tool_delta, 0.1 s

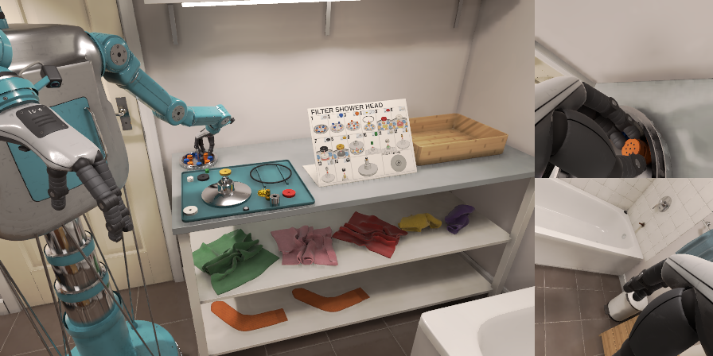R -228 236 364, 0 100 0, 88 0 -48, 96, tips 15 -12 123, 21 106 124, 4 106 125. L -295 642 1465, -1 100 0, 91 1 -42, 15, tips 15 -32 124, 24 -62 125, 6 -63 124. Base. Camera 1465, -1 47 88, 100 3 0

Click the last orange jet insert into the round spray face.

R500500500 L500500500499500500506t500503500i500497500m500497499 B500500500
